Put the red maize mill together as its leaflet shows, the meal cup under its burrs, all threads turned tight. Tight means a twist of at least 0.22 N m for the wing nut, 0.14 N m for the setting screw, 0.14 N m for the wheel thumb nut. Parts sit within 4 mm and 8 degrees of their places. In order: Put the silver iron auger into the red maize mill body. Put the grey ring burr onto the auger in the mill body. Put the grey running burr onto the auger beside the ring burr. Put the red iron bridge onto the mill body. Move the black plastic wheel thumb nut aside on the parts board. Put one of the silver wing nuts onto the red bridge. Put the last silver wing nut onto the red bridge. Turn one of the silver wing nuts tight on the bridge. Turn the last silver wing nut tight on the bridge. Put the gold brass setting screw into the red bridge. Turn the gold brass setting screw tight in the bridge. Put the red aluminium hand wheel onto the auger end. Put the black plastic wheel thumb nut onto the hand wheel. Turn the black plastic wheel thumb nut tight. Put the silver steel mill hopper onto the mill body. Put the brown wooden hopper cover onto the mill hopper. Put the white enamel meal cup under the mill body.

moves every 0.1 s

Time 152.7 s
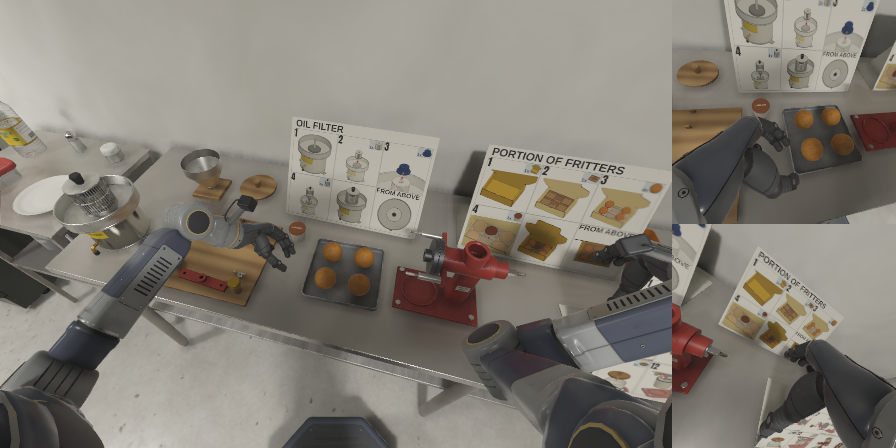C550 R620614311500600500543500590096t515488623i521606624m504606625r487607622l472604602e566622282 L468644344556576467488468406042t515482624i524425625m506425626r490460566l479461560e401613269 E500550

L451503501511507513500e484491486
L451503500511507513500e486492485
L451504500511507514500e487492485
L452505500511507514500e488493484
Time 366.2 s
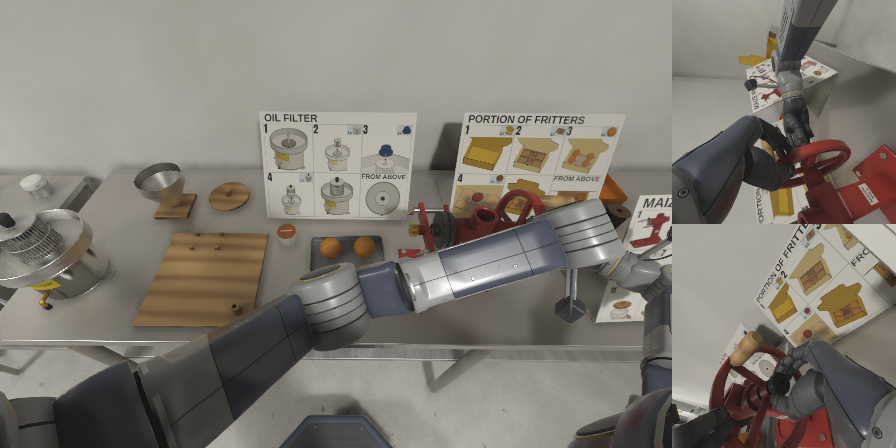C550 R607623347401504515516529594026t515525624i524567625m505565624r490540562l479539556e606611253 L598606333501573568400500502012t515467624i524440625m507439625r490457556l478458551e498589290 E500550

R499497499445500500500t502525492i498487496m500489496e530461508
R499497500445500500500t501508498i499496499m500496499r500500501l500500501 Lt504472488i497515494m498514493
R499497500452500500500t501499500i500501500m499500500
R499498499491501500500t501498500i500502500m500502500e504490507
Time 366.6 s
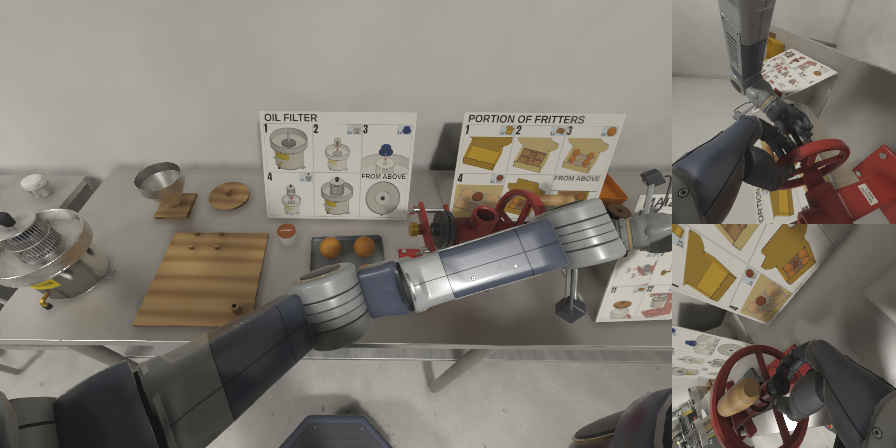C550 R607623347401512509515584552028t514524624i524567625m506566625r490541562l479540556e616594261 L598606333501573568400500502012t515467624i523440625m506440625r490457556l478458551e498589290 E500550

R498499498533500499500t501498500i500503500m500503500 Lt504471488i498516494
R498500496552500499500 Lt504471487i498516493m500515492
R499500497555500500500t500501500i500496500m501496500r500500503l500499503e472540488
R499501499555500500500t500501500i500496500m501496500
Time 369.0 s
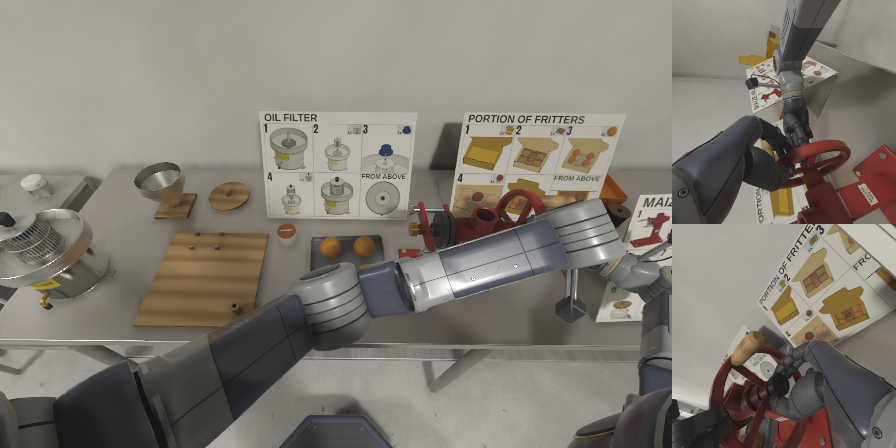C550 R607623347401501517517509598032t515522624i524568626m506569625r490540566l478539560e603613255 L598606333501573568400500502012t515467624i524440625m508440624r490457556l478458551e498589290 E500550

R498498498468499500500t501519496i499493498m500492497r500500498l501501498e517484491
R499496497449500500500t503531491i498487496m500487495r500500497
R499497498445501500500t504525492i498488496m500491496r500500498
R499497500445500500500t502506499i499496499m500498499r500500501l500499501e527452526
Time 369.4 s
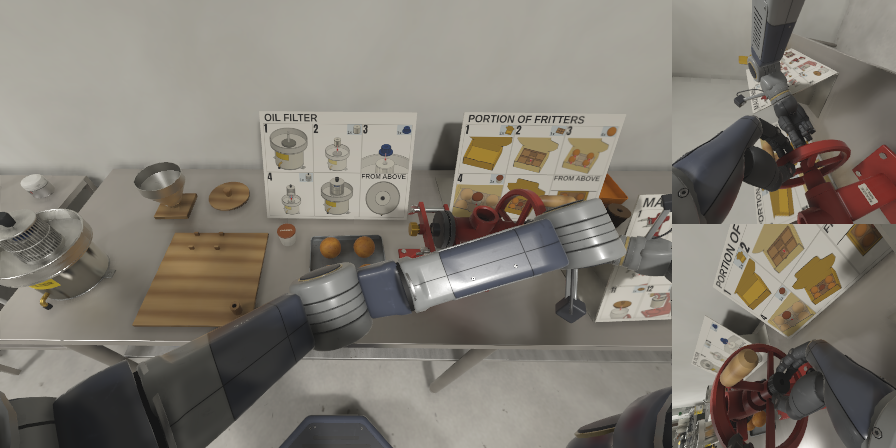C550 R607623347401509513515565575026t513526624i524568625m506566624r490540564l479540558e612603253 L598606333501573568400500502012t515467624i524440625m508440624r490457556l478458551e498589290 E500550

R499497501452500500500t501496500i500501500m500502500r500500502l500500502
R499498500491500499500t501495500i500502500m500504501l500500502 Lt505471488i497515494
R499499498532500499500i500503500l500500501
R499500496551500499500e478543474
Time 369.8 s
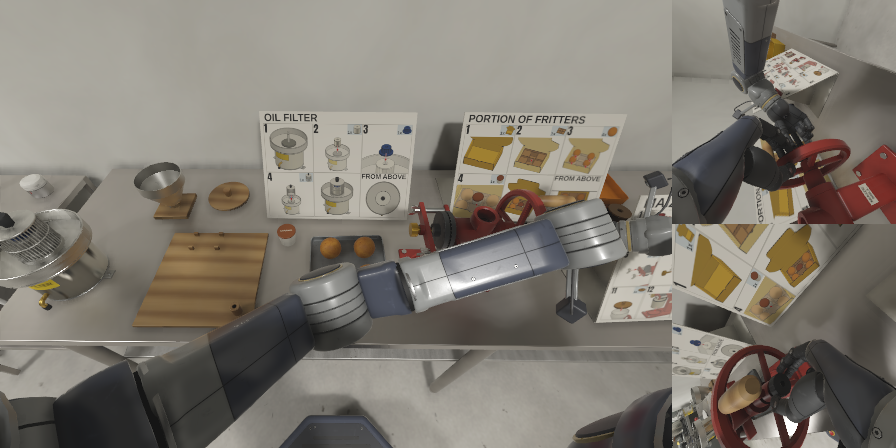C550 R607623347401511511515576563034t514521624i524569625m506570625r490540566l479539560e614599255 L598606332501574568400500502012t516467624i524440625m508440624r490457556l478458551e498589290 E500550

R499500497555500499500t501505500i500496500m500496500e474538487
R499501499555500500500m500495500
R498502500547500500500i500495500m500495500 Lt504472488m498514493
R498500499509501499500t501505499i499498499m500498499
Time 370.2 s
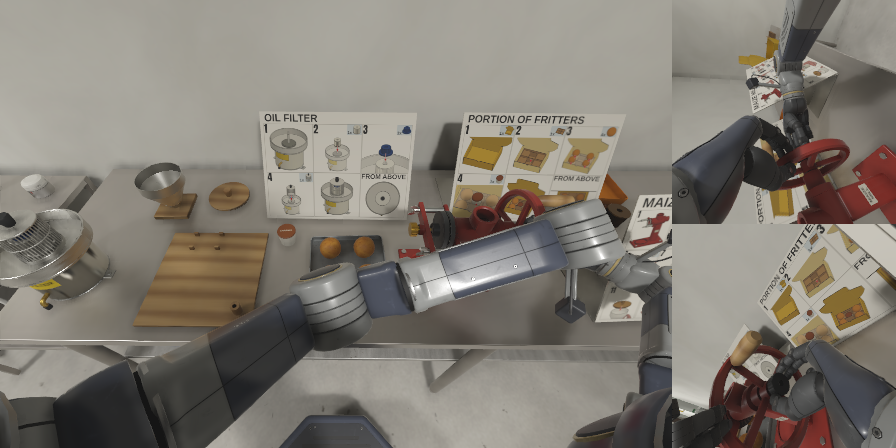C550 R607623347401501516516508598029t515522624i524567626m506566625r490540566l478539560e603613255 L598606333501573568400500502012t516467624i524440625m508440624r490457556l478458551e498589290 E500550

R498498498468500500500t501519495i499492498m500494497r500500498l501500498e516487489
R498496498449500500500t502531490i498487496m500489495r500500497l501500497
R498497498445500500500t502519495i499491498m500493497r500500498l501500498
R499497500445500500500t501505499i499497499m500497499r500500501l500500501e527451525
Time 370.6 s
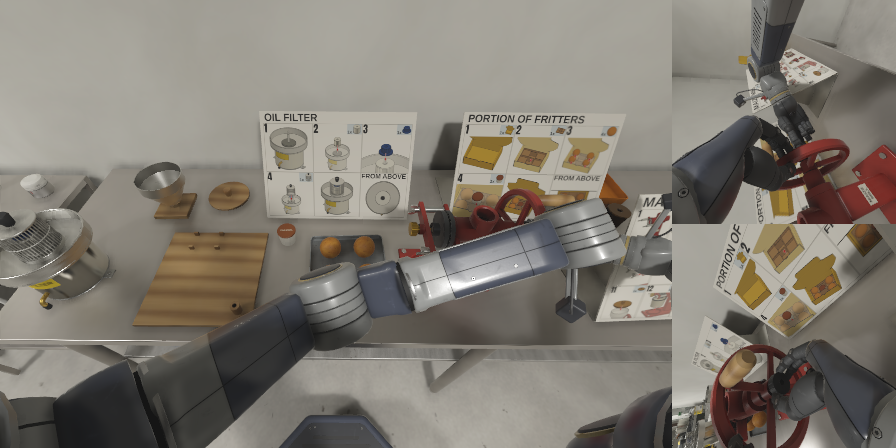C550 R607622347401508513516557581026t514526624i524567625m506566625r490540564l479539558e612603253 L598606333501573568400500502012t516467624i524440625m508440624r490457556l478458551e498589290 E500550

R499497500452500500500t501497500i499501500m500501500r500500502
R498498499491500499500t501496500i499502500m500502500r500500502
R498499498533500499500t502496500i500503500m500502500l500500501
R499500496552500500500e478544474
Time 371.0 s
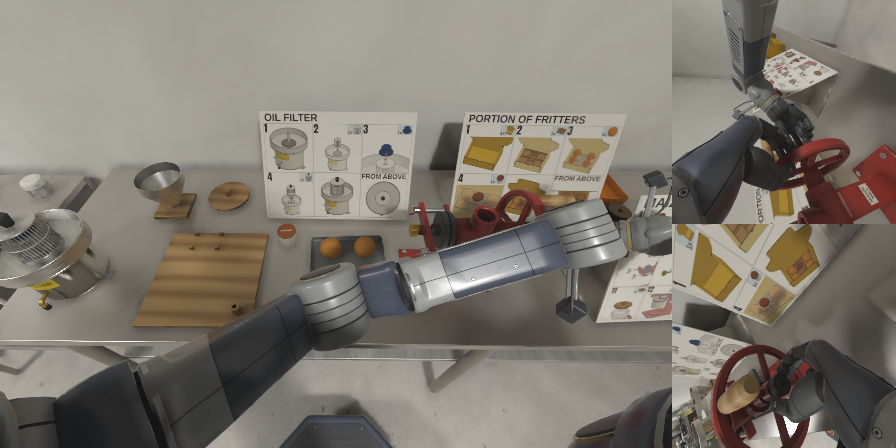C550 R607623347401511511516576564033t515521624i523569625m506568625r490540566l479539559e614599255 L598606332501574568400500502012t516467624i524440625m508440624r490457556l478458551e498589290 E500550

R500500497555500500500t500505500i500496500m500496500e473539487
R499501499555501500500t500505500
R498501500547501499500t500505501i500495500m500501500
R498499499509500499500t501505499i500497499m500498499
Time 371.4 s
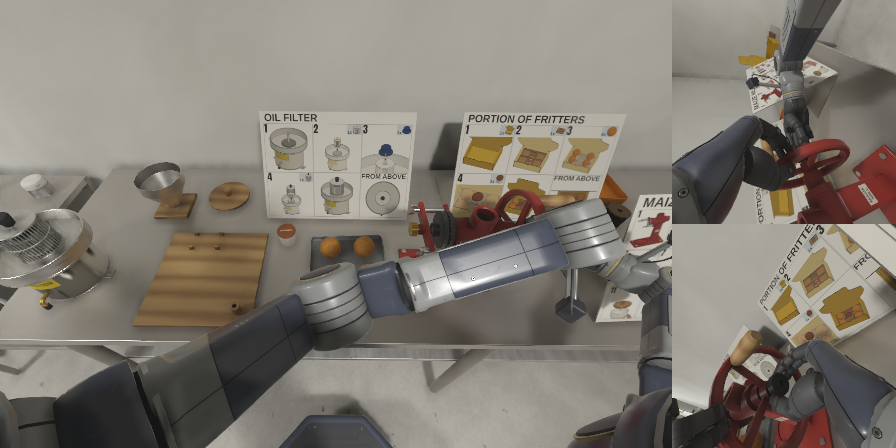C550 R607623347401501516516508598030t515522624i524567626m506567625r490540566l478539560e603613255 L598606332501573568400500502012t516467624i524440625m508440624r490457556l478458551e498589290 E500550

R498498498468500500500t501519496i499492498m500492497r500501498l500500498e516485491
R498497498449500500500t503531489i498486495m499485494r500500497l501500497
R498497498445500500500t503525492i498488496m499489495r500500498l501500498
R498497500445500500500t502507499i499496499m500497499r500500501l500500501e528452525
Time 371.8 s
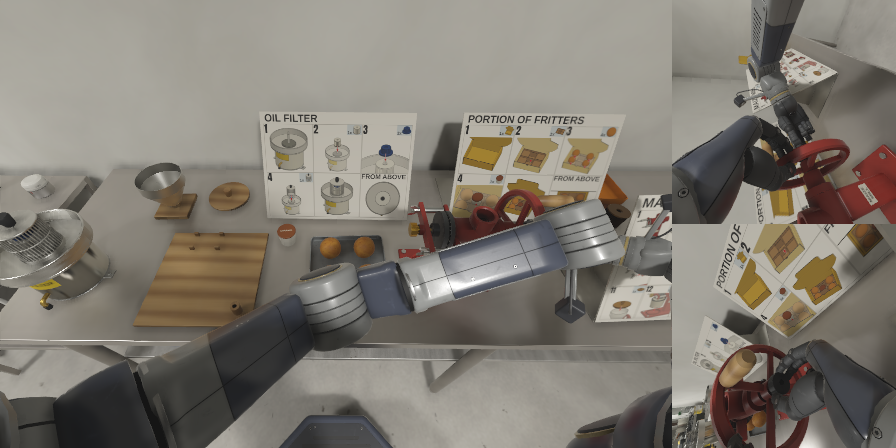C550 R607623347401509512515565575026t514526624i524567625m506566625r490540563l479539557e612603254 L598606333501573568400500502012t516467624i524440625m508440624r490457556l478458551e498589290 E500550

R499497500452501500500t501497500i500501500m501501500r500500502
R499498499491501500500t501496500i500503500m501503500r500500502
R498499498533500500500t501496500i500503500m500503500l500500501
R498500497552500499500m500502500e478543475
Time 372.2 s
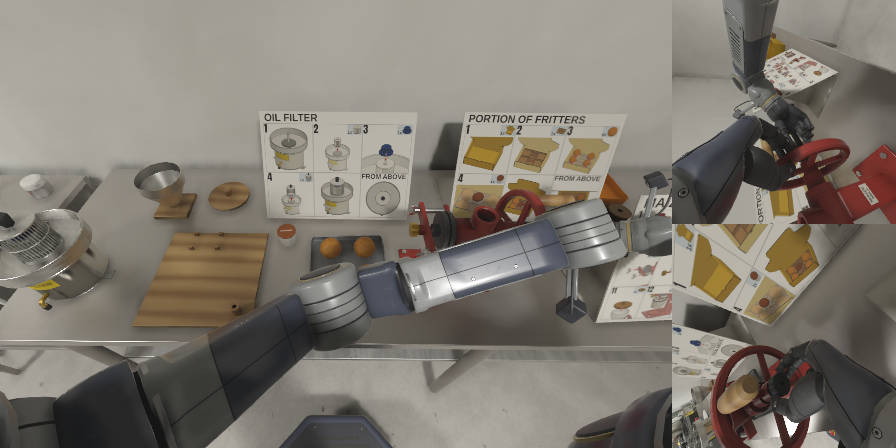C550 R607623347401511511515576564033t514521624i524569625m507569625r490540565l478539559e614599255 L598606332501574568400500502012t516467624i524440625m508440624r490457556l478458551e498589290 E500550

R499500497555500499500t501505500i499496500m500497500
R499501499555500500500
R498502500551500500500i500495500m500501500l501500500
R498501499532501499500t500506499i500497499m500499499
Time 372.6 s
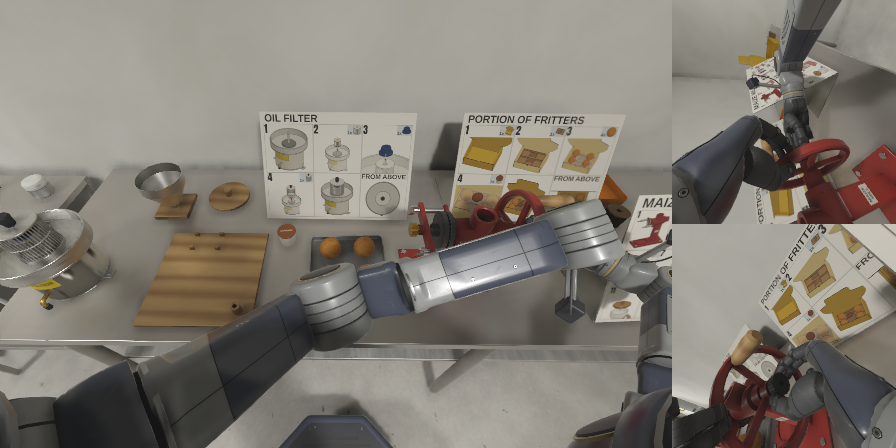C550 R607623347401500516516506599030t516522624i524567626m507568625r490540566l478539559e603613256 L598606333501573568400500502012t516467624i524440625m508440624r490457556l478458551e498589290 E500550

Rt500519495i499492497m499493497r500500498l501500498
Rt501531490i498486495m499486495r500500497
Rt502533488i498484495m499487495r500500497l501500497
R499499499498500500500i497483494m500487495r500500497
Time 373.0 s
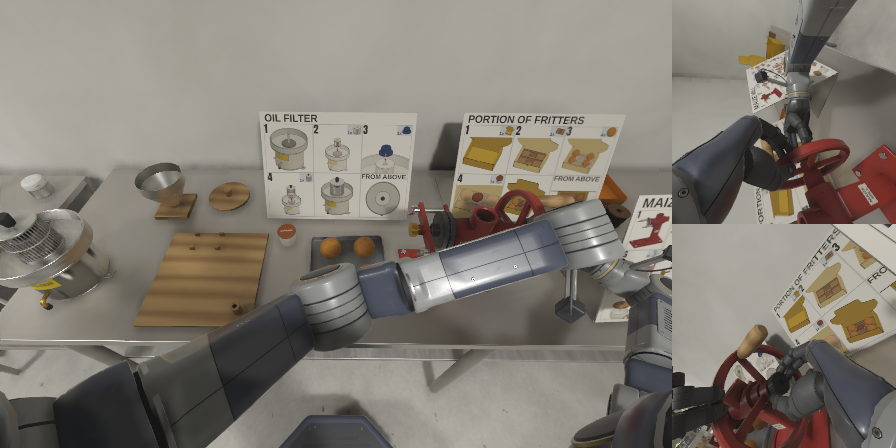C550 R607623347401500516516496599026t515525624i524567625m506565624r490540563l479539557e602614257 L598606333501573568400500502012t516467624i524440625m508440624r490457556l478458551e498589290 E500550

R499498499485500500500t501525492i498486496m500490497r500500497l501500498e508495491
R499497499471500500500r500500497l500500498
R499497498464500500500t502524493i498487497m499490497r500500497l500500498
R499498499466501500500t503522494i498488497m499491497l500500498
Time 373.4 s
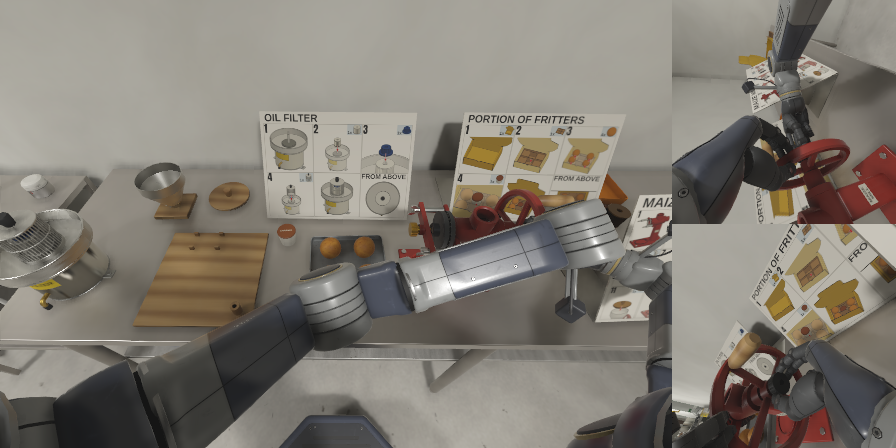C550 R607623347401504515516525595026t513525624i525567625m506566624r490540560l479539555e606610252 L598606333501573568400500502012t516467624i524440625m508440624r490457556l478458551e498589290 E500550

R499498499479501500500t504522493m500490496r500501497l500501498
Rl500501498
R499499499499500500500
Rt505523493r499501499l500501499
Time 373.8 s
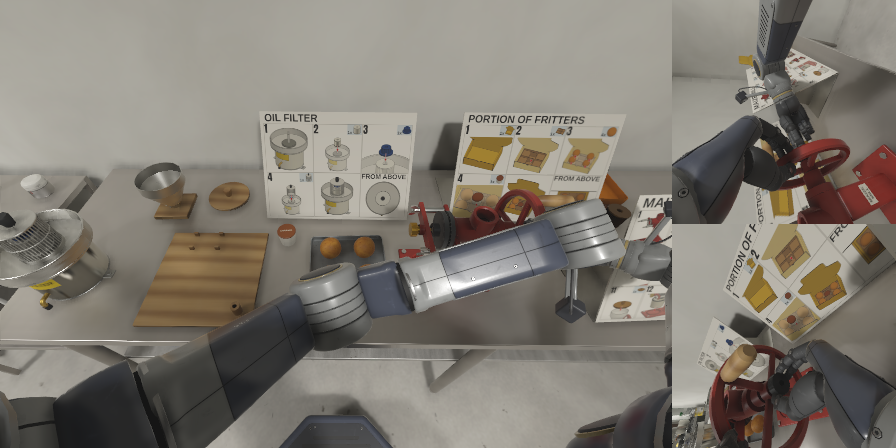C550 R607623347401507515516549586026t513525624i525566625m507566624r490541557l479540552e609608252 L598606333501573568400500502012t516467624i524440625m508440624r490457556l478458551e498589290 E500550

R499498499496500500500
R498497499477500500500r500502499l500501499e515479507
R498497499461500500500
R499497499470500500500t505527492i497487496m499489496
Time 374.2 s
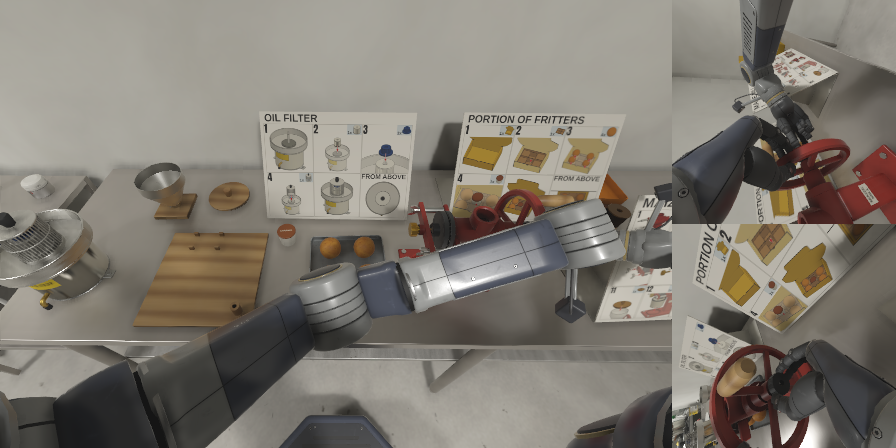C550 R607623347401511512516573566026t514525624i525566625m507566624r490543556l478541551e614600254 L598606333501573568400500502012t516467624i524440625m508440624r490457556l478458551e498589290 E500550

Rt506530490i497485495m499488495
Rt506533488i497484494m499486494
hold
Rt505525492i498487496m500489496 Lt503472488i497515494
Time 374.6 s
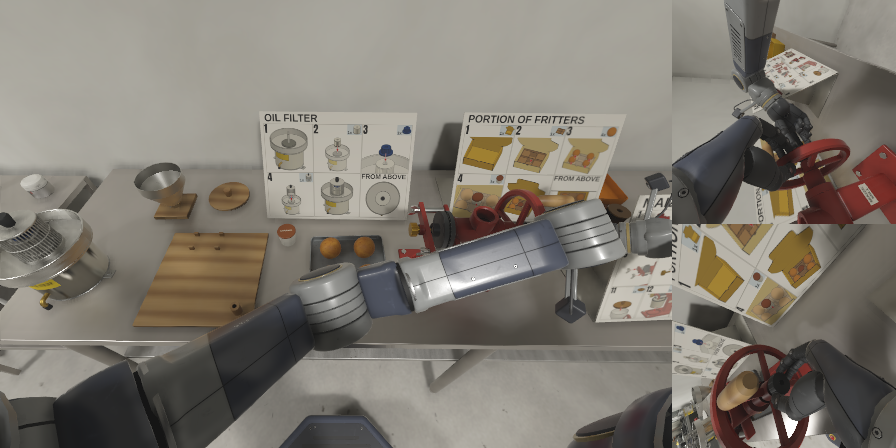C550 R607623347401512510516580559027t514525624i524567625m506566625r490543556l478542551e615597256 L598606333501573568400500502012t516467624i524440625m508440624r490457556l478458551e498589290 E500550

Rt501508498i500495499m500496499
Rt500499500i500501500m500501500
Rt500498500i500502500m500502500
Rt500497500i500503500m500503500
Rt500497500i500503500m500503500
hold
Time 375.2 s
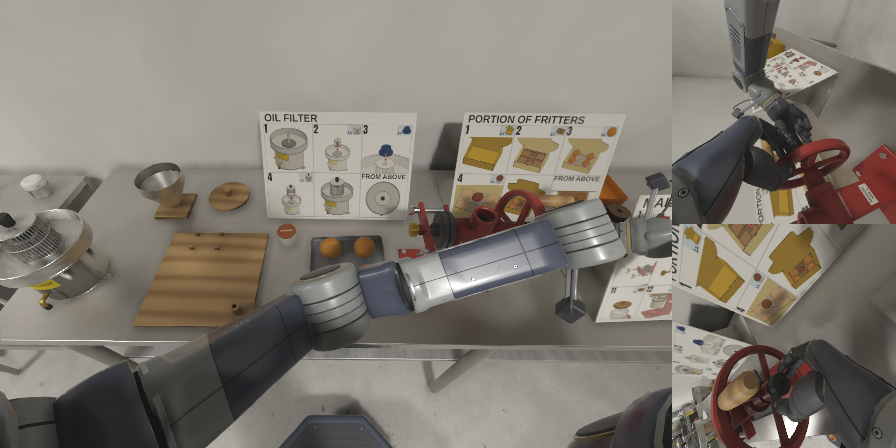C550 R607623347401512510516579559035t513521624i524571625m506570625r490543556l478542551e615597256 L598606332501573568400500502012t516467624i524440625m507440624r490457556l478458551e498589290 E500550

Rt501499500i500502500m500502500r500498502l500499501
R499499498503500500500t501500500r500498506l501498505
R498500498518500500500t501501500m500501500r500500505l500499504
R498500498534500500500m500501500r500499503l501498503e485527486
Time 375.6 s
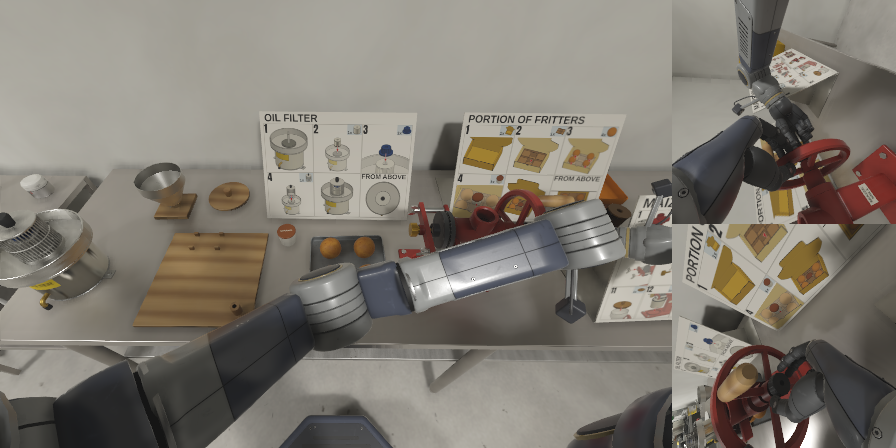C550 R607623347401510512516567572036t514521624i524572625m506571625r490541561l478540555e614600254 L598606332501573568400500502012t516467624i524440625m507440624r490457556l478458551e498589290 E500550

R498500498541500500500r500500502l500499504
R499500498542500499500t501500500
R499501499543500499500r500500502l500501503
R498501499540500500500r500500502l501500502
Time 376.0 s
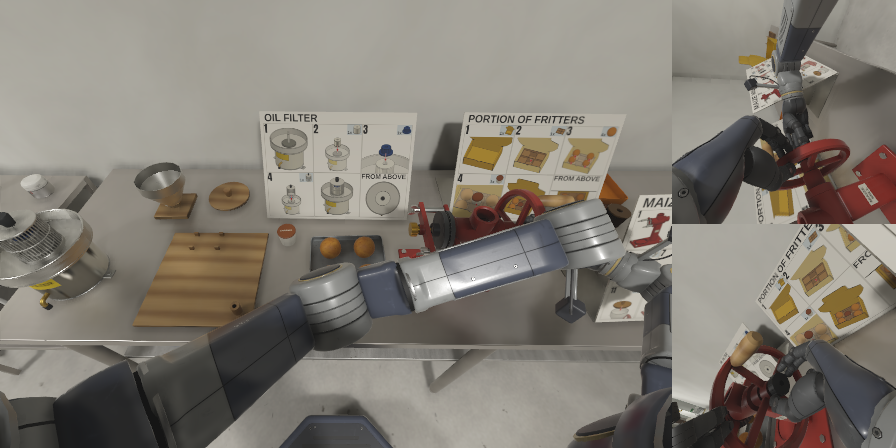C550 R607623347401503516516518597036t515521624i524572625m506572625r490541563l478539558e604612254 L598606333501573568400500502012t516467624i524440625m507440624r490457556l478458551e498589290 E500550

R498501499525501500500
Rr500500502
hold
Rt500504500i500495500m500497500
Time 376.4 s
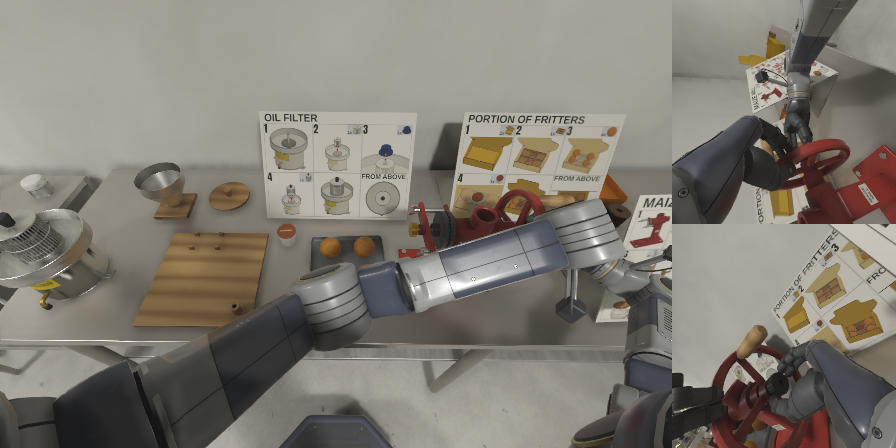C550 R607623347401499517517496599036t515521624i524572625m506572625r491541565l479539560e602614257 L598606332501573568400500502012t516467624i524440625m507440624r490457556l478458551e498589290 E500550

Rt500511500i500488500m500489500
Rt500508501
Rt501508498i499498499m500500499l500501499
Rt502521493i498493496m500497496r499500497l500500498
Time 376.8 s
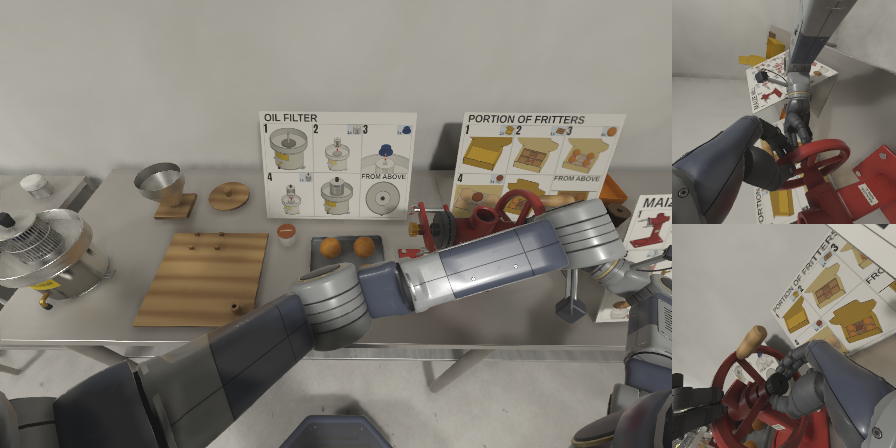C550 R607623347401499517517497599028t515524625i524567626m506566625r490541565l479539559e602614257 L598606332501573568400500502012t516467624i524440625m507440624r490457556l478458551e498589290 E500550

Rt504533487i498487494m500491494l500500497
R499498499497500500500i498486495r500500497l501500497
R499497499477500500500t504532488i498482495m500487496r500500497e512492488
R500496499460500500500l501501498
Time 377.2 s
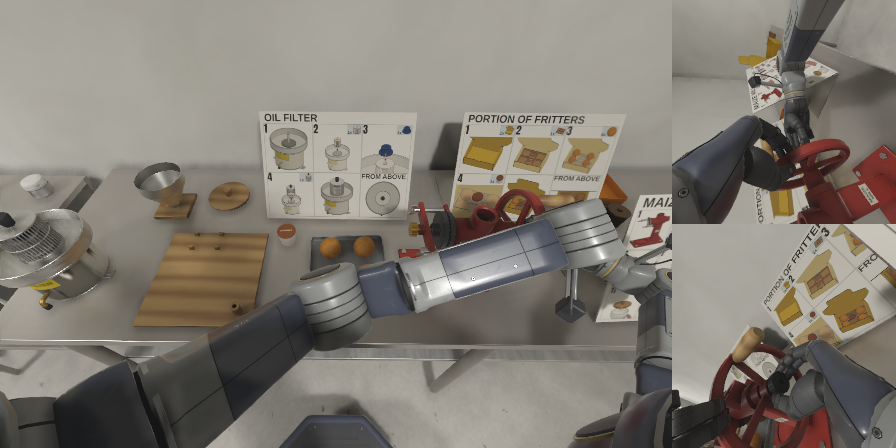C550 R607623347401503515516519597025t513527624i525567625m507566624r490541561l479539556e603613254 L598606333501573568400500502012t516467624i524440625m507440624r490457556l478458551e498589290 E500550

R500497499470501500500t506531488r500500497l500500498
Rm499487495l500500498
Rt508532488r500501497l500500498
hold
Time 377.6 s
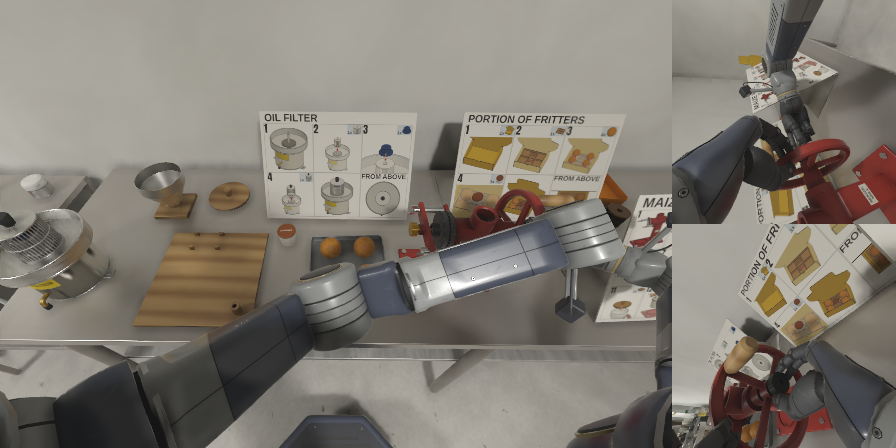C550 R607623347401505515516536592025t512526624i525566625m506565624r490541558l479540553e607610252 L598606333501573568400500502012t516467624i524440625m507440624r490457556l478458551e498589290 E500550

R499498499496500500500t509532488i496483494r500501498l500501498
R499497500477500500500
R499496500460500500500e523468509
R499496500470501499500r499501499l500501499e518473509
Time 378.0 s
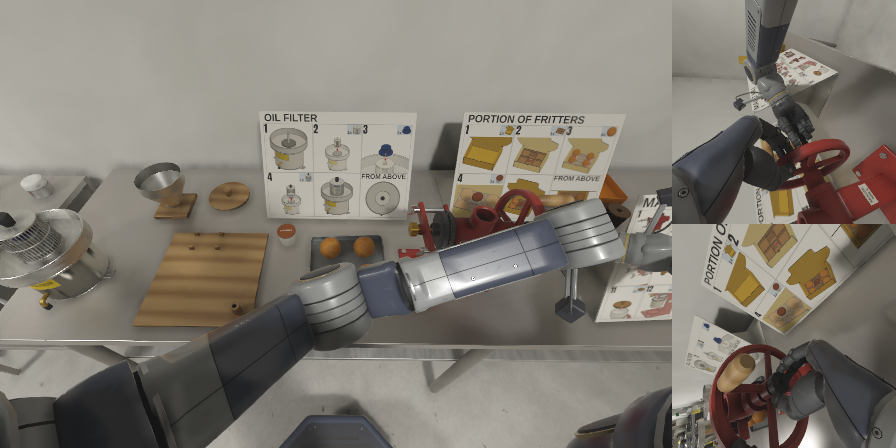C550 R607623347401509512515563576025t514526624i524567625m506565624r490541557l478540552e612603253 L598606333501573568400500502012t516467624i524440625m507440624r490457556l478458551e498589290 E500550

R499497500489501499500e507488505
hold
hold
R499497500477500500500
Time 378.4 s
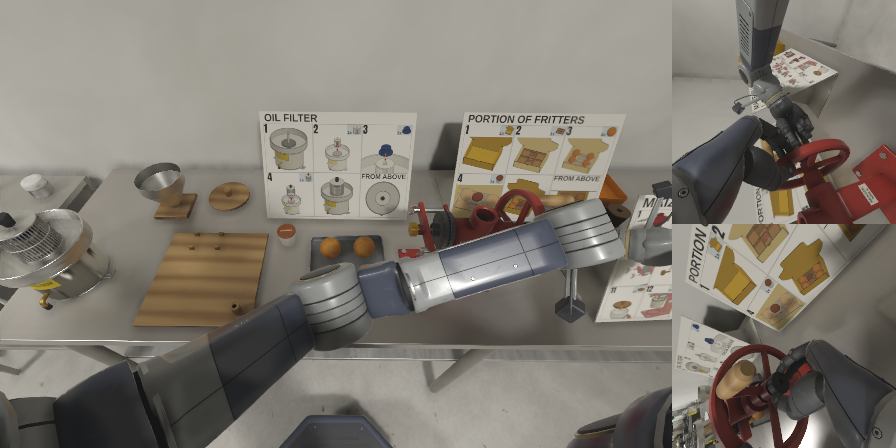C550 R607623347401510511515574566025t514526624i524567625m506565624r490542556l478541551e614601254 L598606333501573568400500502012t516467624i524440625m507440624r490457556l478458551e498589290 E500550

R499496500458500501500
R499496501469501500500
hold
hold
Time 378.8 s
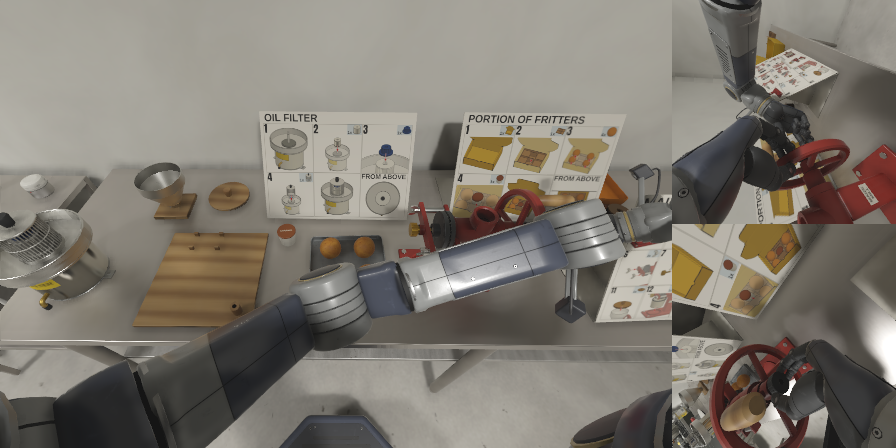C550 R607623347401513507515593535025t514526624i523567625m506565624r490542556l478541551e617590263 L598606333501573568400500502012t516467624i524440625m507440624r490457556l478458551e498589290 E500550

hold
Rt506525492i498486496m500491497r500501500
R499498500500500499500t502509498i499495499m500497499r500501500
Rt500499500i500501500m500501500r500499500
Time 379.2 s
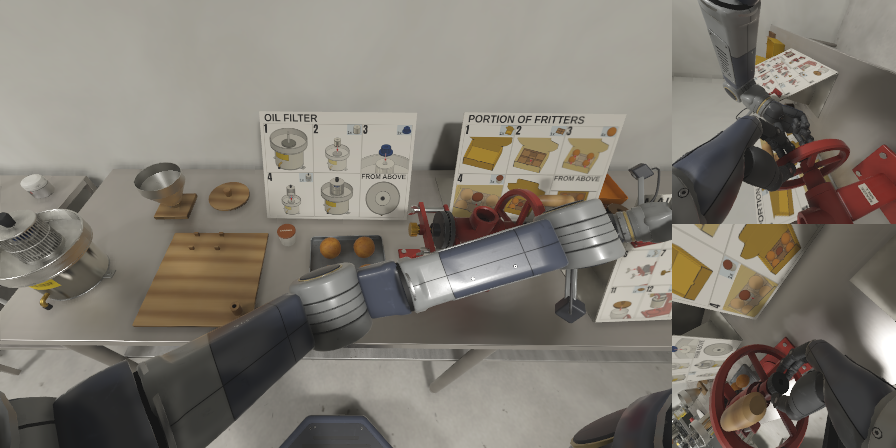C550 R607623347401514507515593535026t514525624i523568626m506565625r490543556l478541551e617590263 L598606333501573568400500502012t516467624i524440625m507440624r490457556l478458551e498589290 E500550

Rt500498500i500502500m500502500r500499500
Rt500497500i500503500m500503500
Rt501497500i500504500m500504500
Rt501497500i500503500m500505500r500500503l500500503
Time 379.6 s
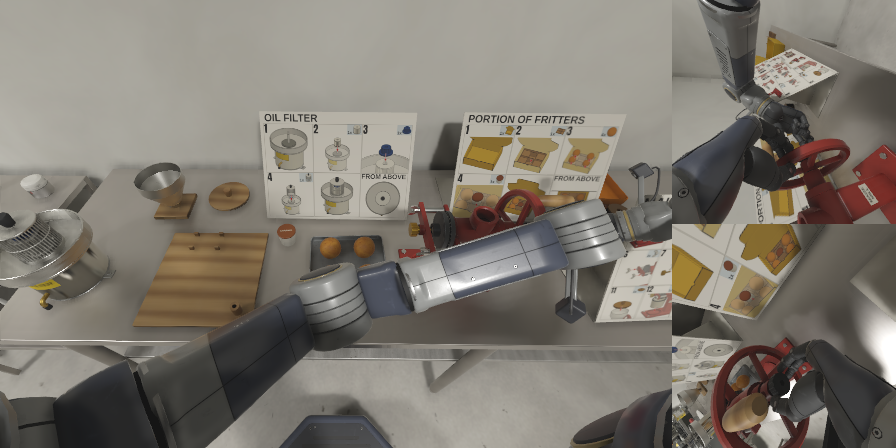C550 R607623347401514507516593535035t514521624i524572626m506570625r490542556l478541551e617590263 L598606332501573568400500502012t516467624i524440625m507440624r490457556l478458551e498589290 E500550

Rt501499500i500501500m500503500r500499504l500499503
R498498498504500500500r500499507l501498506
R498500498523499500500l500499503e496519481
R498501497544499500500t500501500r500499504l500501503
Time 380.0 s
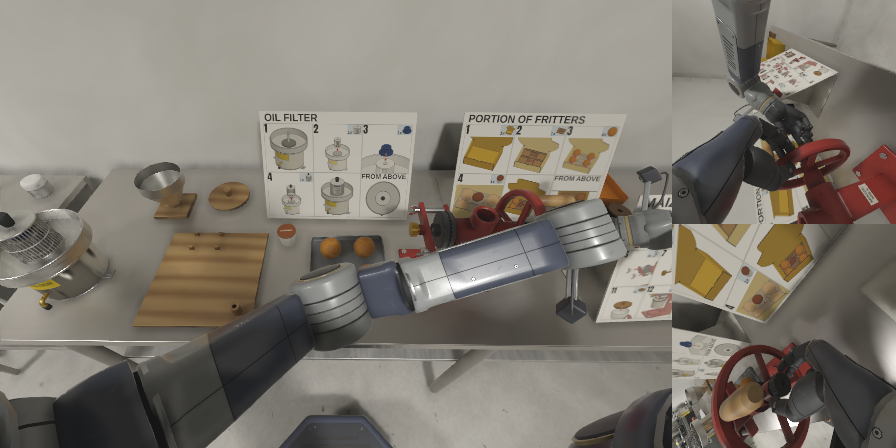C550 R607623347401512509515582556037t515520624i524572626m506572625r490541563l478540556e617593259 L598606332501573568400500502012t516467624i524440625m507440624r490457556l478458551e498589290 E500550

R499500497553500500500m501500501r500500502l500500502
R500500498555501500500r500500502e472540487
R499501499555501500500
R498502499551501499500l501500501
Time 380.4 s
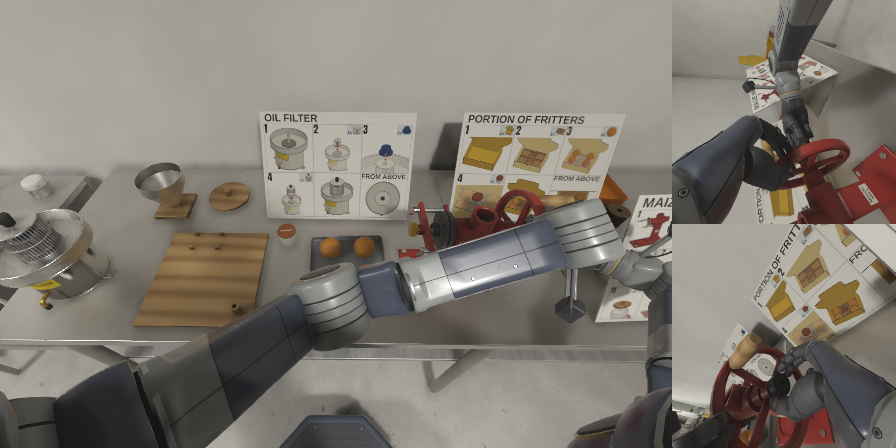C550 R607623347401503515516524596036t515521624i524572626m507572626r490540566l478540558e605611253 L598606333501573568400500502012t516467624i524440625m507440624r490457556l478458551e498589290 E500550

R498502499532501499500
Rl501500501
hold
Ri500495500m500495500
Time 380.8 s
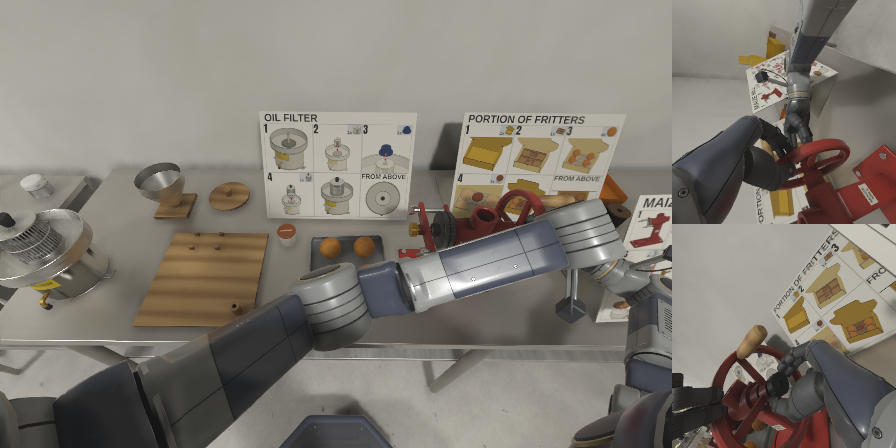C550 R607623347401499517517496598036t515521624i524572626m507572626r490540566l479540559e602614257 L598606332501573568400500502012t516467624i524440625m507440624r490457556l478458551e498589290 E500550

Ri500488500m500488500
Rt501509499i500496499m499496499r500500499
Rt502522495i499492497m499493496r500500497l500500498
R498498498t503533490i498487495m499489494
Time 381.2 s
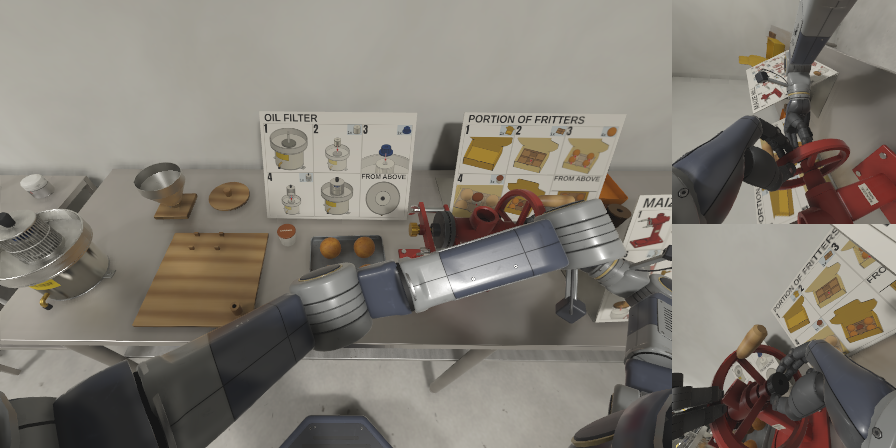C550 R607623347401499517517497599027t515524624i524567625m506565624r490540564l479540558e602614257 L598606332501573568400500502012t516467624i524440625m507440624r490457556l478458551e498589290 E500550

Rt503533488i498484495m500487494r500500497l501500497
R499498499497500500500t504533488i498482494m500486494r500500497
R499497499477500500500l501500498e511492489
R499496499460500500500r500500497l500500498
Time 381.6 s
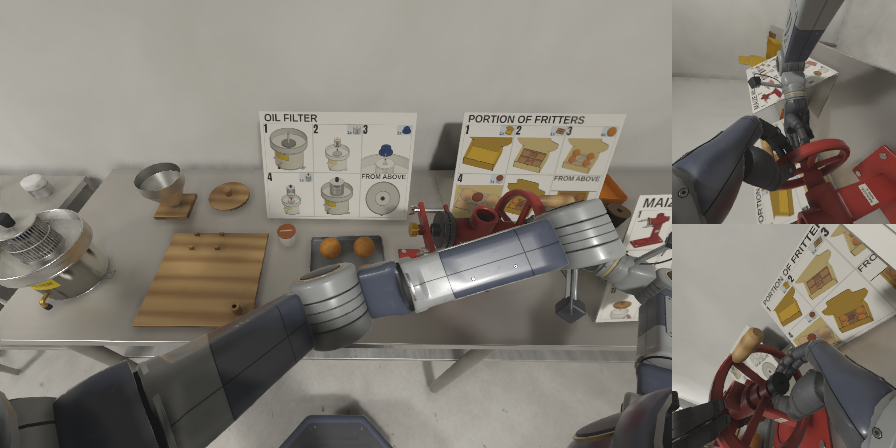C550 R607623347401503515516520597025t512525624i525566625m507565624r490540561l479540555e604613254 L598606332501573568400500502012t516467624i524440625m507440624r490457556l478458551e498589290 E500550

R499497498471501500500l500500498
R499498499489501500500
Rt508530490i497486496m499487495r500501497l500501498
R499498499t508525492i497488496m499489496l500501498
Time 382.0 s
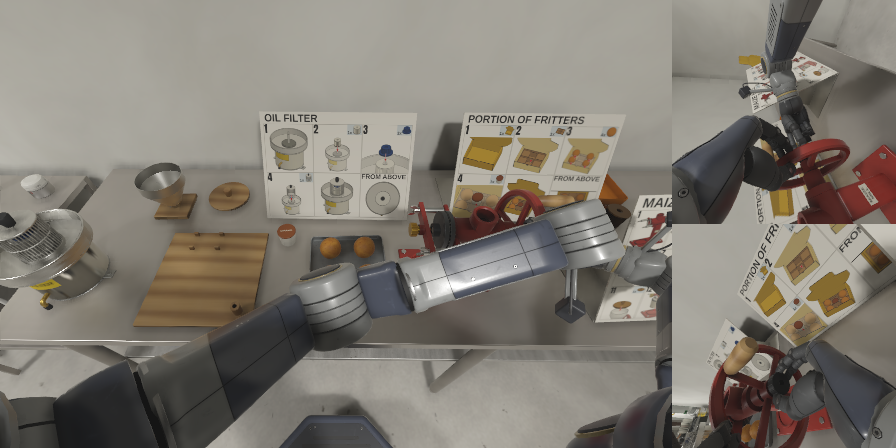C550 R607623347401505515516537591025t512525624i524566625m507565625r490541558l479540553e607610252 L598606333501573568400500502012t516467624i524440625m507440624r490457556l478458551e498589290 E500550

Rt506521494i498490497m499491497r500500499l500500499
Rt501507499i500496499m500497499r500499501l500499501
Rt499499500i501500500m501501500
Rt499498500i500502500m501502500r500500501
